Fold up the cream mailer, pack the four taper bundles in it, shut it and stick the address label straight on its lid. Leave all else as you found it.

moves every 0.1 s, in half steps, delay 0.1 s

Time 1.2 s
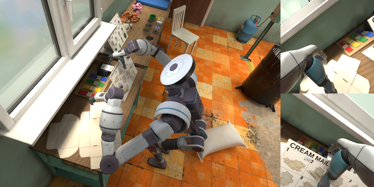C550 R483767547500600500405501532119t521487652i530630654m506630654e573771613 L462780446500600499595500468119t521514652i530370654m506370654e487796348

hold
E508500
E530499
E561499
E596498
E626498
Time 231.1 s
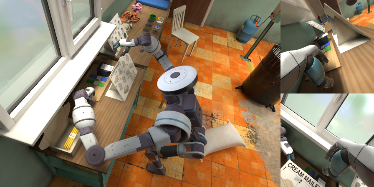C550 R483733543458591504410458509032t522532653i530584655m506584655e585774601 L431815489502599512485512402067t521485653i530399654m506398654e466776355

L481504615496516502500e477496630
L484502616496514502500e484490634
L490502609495510504500
L497504601494506505500
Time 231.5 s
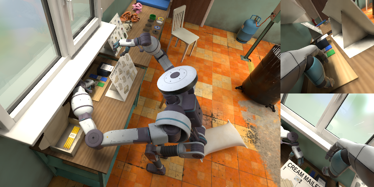C550 R484733544458591504410458509032t522532653i530584655m506584655e585774601 L428816512503600509475509404067t521485653i530399654m506398654e462775382

L506504592493502503500
L514504586491500504500e504478593
L517506583491498504500e507476585
L516504576492498506500e509476580
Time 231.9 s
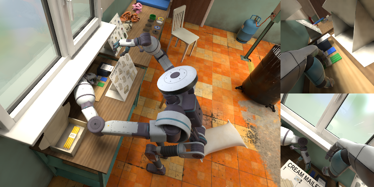C550 R484733543458591504410458509032t522532653i530584655m506584655e585774601 L429817530502600502473503404067t521485653i530399654m506398654e463771402

L512502549
L505500520499498503500
hold
hold
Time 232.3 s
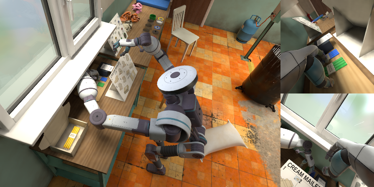C550 R484733543458591504410458509032t522532653i530584655m506584655e585774601 L430817536500600500474500403067t521485653i530399654m506398654e464769409

hold
hold
L502510510500502500500
L504518518
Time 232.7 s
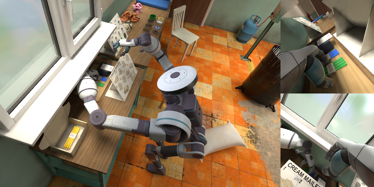C550 R484733543458591504410458509032t522532653i530584655m506584655e585774601 L430817536500600500474500403067t521485653i530399654m506398654e464770409

L503524516
L502524508
L498526501
L499524498
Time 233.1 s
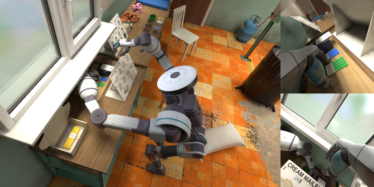C550 R484733543458591504410458509032t522532653i530584655m506584655e585774601 L431823539500600500474500404067t521485653i530399654m506398654e465772412

L499514498
hold
hold
Lt500495500i500504500m500503500
Lt500493500i500505500m500505500
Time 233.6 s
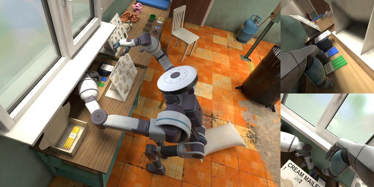C550 R484733543458591504410458509032t522532653i530584655m506584655e585774601 L431824538500600500474500404066t521485653i530399654m506399654e465773412

Lt500494500i500505500
Lt500495500i500505500m500505500
Lt500496500i500504500m500505500
Lt500496500i500505500m500505500
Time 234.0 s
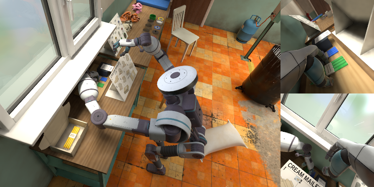C550 R484733543458591504410458509032t522532653i530584655m506584655e585774601 L431824538500600500474500404056t521481653i530406654m506405654e465773412

Lt500495500i500504500m500505500
Li500504500m500505500
Lt500495500i500504500m500505500
Lt500494500i500504500m500505500
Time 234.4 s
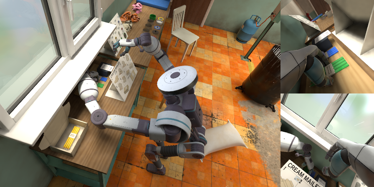C550 R484733543458591504410458509032t522532653i530584655m506584655e585774601 L431824538500600500474500404048t521479654i530411654m506411654e465773412

L501504502i500504500m500505500
Lt500499499i500504500m500499500
Lt501494499i500501500m500501500
Lt501487498i500504499m500503499
Lt502480497i500508498m500505498
Li500509498m500505498
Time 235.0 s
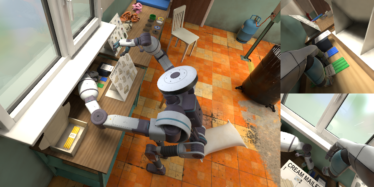C550 R484733543458591504410458509032t522532653i530584655m506584655e585774601 L431824538500600500474500404043t521477653i530414654m506413654e465773412

Lt501481497i500510498m500506498
Lt501482497
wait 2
L500490500
L500476500
L498460492
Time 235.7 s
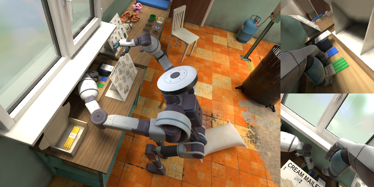C550 R483733543458591504410458509032t522532653i530584655m506584655e585774601 L431822538500600500474500404043t521477653i530414654m506413654e465772412

L499458483e491476480
L499472483
hold
L500500500
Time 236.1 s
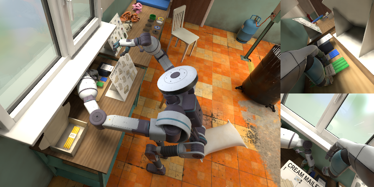C550 R484732543458591504410458509032t522532653i530584655m506584655e586774601 L431816536500600500474500404043t521477653i530414654m506413654e464769409

hold
hold
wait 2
L502498499
hold
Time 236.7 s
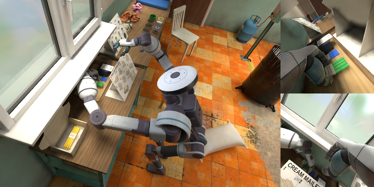C550 R484733543458591504410458509032t522532653i530584655m506584655e586774601 L431816536500600500474500404043t521477653i530414654m506413654e464769409

hold
L499500498
hold
L493500477502500499500
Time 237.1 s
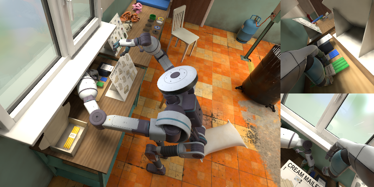C550 R484733543458591504410458509032t522532653i530584655m506584655e586774601 L431816536500600500474500404043t521477653i530414654m506413654e464769409

L483498435505502497500
L474498397510500498500e486520391
L476496383510498498500e490522376
L486496383508496498500e496520376
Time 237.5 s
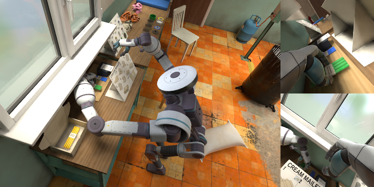C550 R483733543458591504410458509032t522532653i530584655m506584655e586774601 L427816519501600506474506404043t521477653i530414654m506413654e462772390

L504496387507492497500e504518372
L516496389505488497500e510512367
L521496386505486497500e517510368
L523494390503482496500e523504372
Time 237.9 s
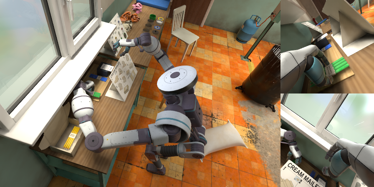C550 R484733543458591503410458509032t522532653i530584655m506584655e586774601 L430815497501599510481510402043t521477653i530414654m506413654e464775364

L524490402503478496500e525494384
L526484419501472497500e525486398
L530480433496466497500
L532476441495462498500
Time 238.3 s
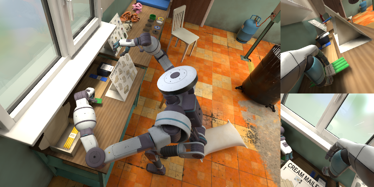C550 R484733543458591504410458509032t522532653i530584655m506584655e585774601 L436812479500599511501511401043t521477653i530414654m506413654e470773342

L531472443496462497500
L530472442496462497500
L530474442495460498500
L531474443496460500500
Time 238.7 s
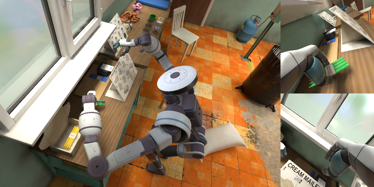C550 R484733543458591504410458509032t522532653i530584655m506584655e585774601 L442807467498600508528509404043t521477653i530414654m506413654e475768328

L529474444496462500500
L511478439496462497500
L484488434496460497500
L462494429496460495500e524482458
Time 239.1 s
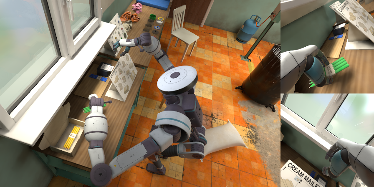C550 R484733543458591504410458509032t522532653i530584655m506584655e585774601 L445802455497600506554507416043t521477653i530414654m506413654e481765318

L455498428494462496500e523482460
L455496428494462496500e522482463
L458496429496460497500
L455496428496460497500
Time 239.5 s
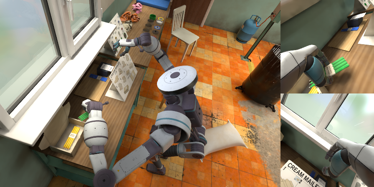C550 R484733543458591504410458509032t522532653i530584655m506584655e585774601 L436802440499600503575503434043t521477653i530414654m506413654e486762310

L455496428495462498500
L454498427495464498500
L453500425496466497500e522488472
L451502419497470499500e527486467
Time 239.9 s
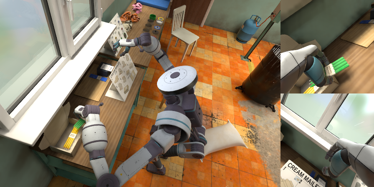C550 R484733543458591504410458509032t522532653i530584655m506584655e585774601 L427801424500600501590500456043t521477653i530414654m506413654e491760304

L447502417497476499500e528488467
L446506415498480501500e532496465
L445510417498482501500e529496468
L451524430498486501500e524500475
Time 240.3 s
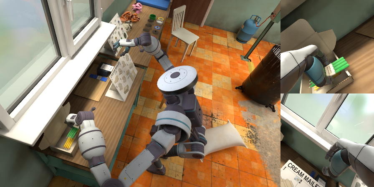C550 R484733543458591504410458509032t522532653i530584655m506584655e585774601 L417802407500600500595500470043t521477653i530414654m506413654e497759298

L460542453e516506486
L475562476e510516493
L489568492e505516497
L500562500e505518497
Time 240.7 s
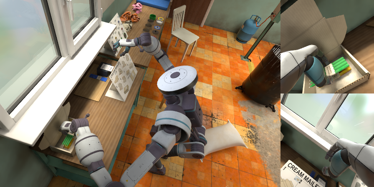C550 R484733543458591504410458509032t522532653i530584655m506584655e586774601 L411813400501600500596499473043t521477653i530414654m506413654e499761296

L500544500
L500526500
L500510500
hold
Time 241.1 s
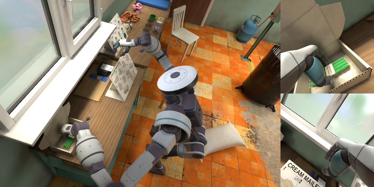C550 R484733543458591504410458509032t522532653i530584655m506584655e586774601 L411820400500600499596500473043t521477653i530414654m506413654e499763296

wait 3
Lt501487498i499508498m501504499
Lt500496500i500503500m500502500
Lt500501500i500499500m500499500
hold
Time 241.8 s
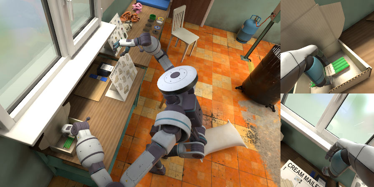C550 R484733543458591504410458509032t522532653i530584655m506584655e586774601 L411820400500600499596500473046t521479653i530412655m506412655e499763296

Li500499500m500499500
Lt500501500i500499500m500499500
Lt500503500i500497500m500497500
Lt500505500i500492500m500493500
Lt500503500i500493500m500493500
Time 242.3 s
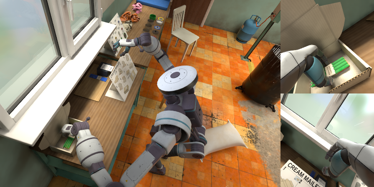C550 R484733543458591504410458509032t522532653i530584655m506584655e586774601 L411820400500600499596500473053t521481653i530408655m506408655e499763296

L500502500t501500500
Lt501498500
hold
hold
L506458499t500501500i500498500m500498500
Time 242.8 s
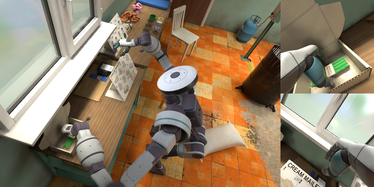C550 R484733543458591504410458509032t522532653i530584655m506584655e586774601 L411820400500600499596500473057t522481653i530404655m506404655e499763296

L514420502t500504500i500495500m500495500
L526406518501502502500t500505500i500495500m500495500
L539428541500508500500e486478509
L549458565499514498500e474488524
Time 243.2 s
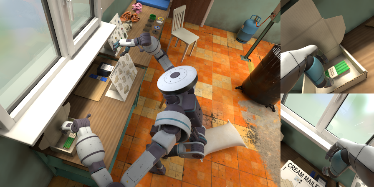C550 R484733543458591504410458509032t522532653i530584655m506584655e586774601 L415806403499600500596501472065t521485653i530399655m506399655e499759296

L555480584499518498500e468500531
L561494595500520500500e463510539
L559494596500522500500e461508543
L553496588502528499500e467508538
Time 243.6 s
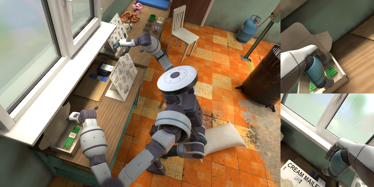C550 R483733543458591504410458509032t522532653i530584655m506584655e585774601 L426801420499600500592501460067t521486653i530399655m506399655e491760303

L546500578503536501500e476510529
L541504572504538503500e481510525
L542506571505540502500e480508527
L541504573505540502500
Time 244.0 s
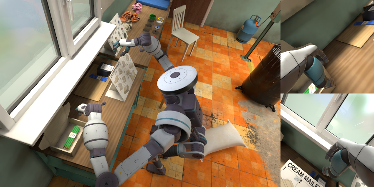C550 R484733543458591504410458509032t522532653i530584655m506584655e585774601 L435802436498600501579502439067t521486653i530399655m506399655e486761310

L541504573505540502500
L541502573505540502500
L538504571505540502500
L525508568505540502500e476510542
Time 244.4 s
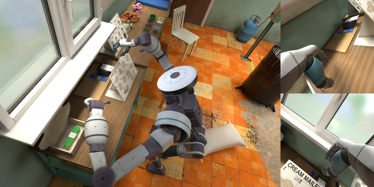C550 R484733543458591504410458509032t522532653i530584655m506584655e585774601 L443802452497600504559505419067t521486653i530399655m506399655e481764317

L507514567505540502500e475510545
L488520563505540502500
L477526559504540500500
L469528557504538500500
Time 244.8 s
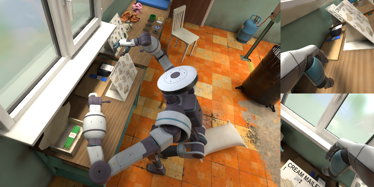C550 R484733543458591504410458509032t522532653i530584655m506584655e585774601 L444805465497600507533508406067t521486653i530399655m506399655e475767327

L467526557504538500500
L469526557504540500500
L470526558504540500500
L471526560504538500500
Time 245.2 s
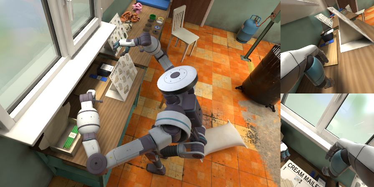C550 R484733543458591504410458509032t522532653i530584655m506584655e585774601 L437811477500599510506510401067t521486653i530399655m506399655e470772341

L472522566505534502500e477518586
L479514583501526502500e476508598
L487508603498516501500e475502611
L493502616498512501500e478496621
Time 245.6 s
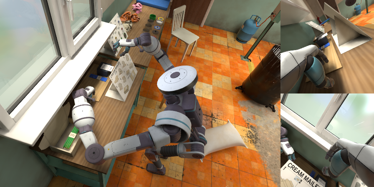C550 R483733543458591504410458509032t522532653i530584655m506584655e585774601 L432815492502599511484512402067t521486653i530399655m506399655e465775361

L493502616499510503500
L492500614497510504500
L494504613496510502500
L499502609496508502500e502484621
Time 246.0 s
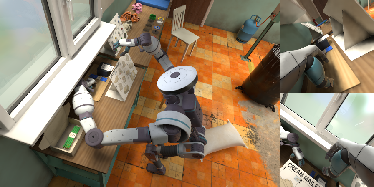C550 R484733543458591504410458509032t522532653i530584655m506584655e585774601 L430816515503600509476510403067t521486653i530399655m506399655e462774387

L505504599495504504500e506480606
L513504589494500505500e508478596
L519506582491500504500e514480591
L520506579491498504500e516478590
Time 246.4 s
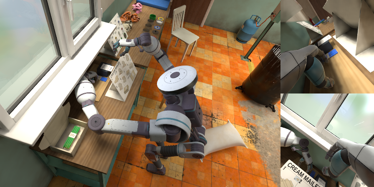C550 R484733543458591504410458509032t522532653i530584655m506584655e585774601 L431817535503600505473506404067t521486653i530399655m506399655e464770408

L520506575492498506500
L512504549495498504500
hold
hold
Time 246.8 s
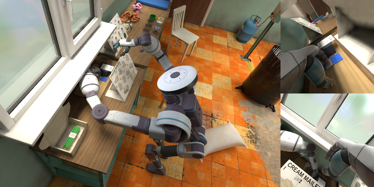C550 R484733544458591504410458509032t522532653i530584655m506584655e585774601 L434818547501600500473500404067t521486653i530399655m506399655e466768420

hold
hold
L501500502
L501500502
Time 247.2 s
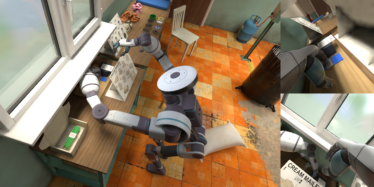C550 R484733543458591504410458509032t522532653i530584655m506584655e585774601 L433817547500600500474500404067t521486653i530399655m506399655e466768420

L501500502
hold
hold
hold
L499512503
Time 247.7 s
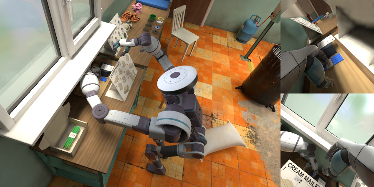C550 R484733543458591504410458509032t522532653i530584655m506584655e586774601 L433817547500600500474500403067t521486653i530399655m506399655e466768420

L499522503
L501526502
L500516500
L497508488
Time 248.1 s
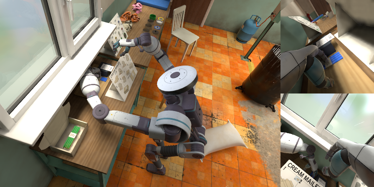C550 R484733543458591504410458509032t522532653i530584655m506584655e585774601 L433821548500600501474501404067t521486653i530399655m506399654e467770421

L492506473
L490506465
L487506462
L487506464e490498469
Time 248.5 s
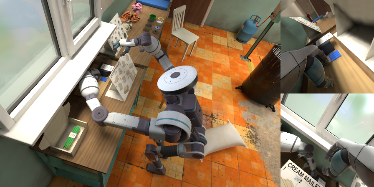C550 R484733543458591504410458509032t522532653i530584655m506584655e586774601 L432821542500600501474501404067t521486653i530399655m506398654e465771415

L488506466i499500500
L495502480
hold
hold
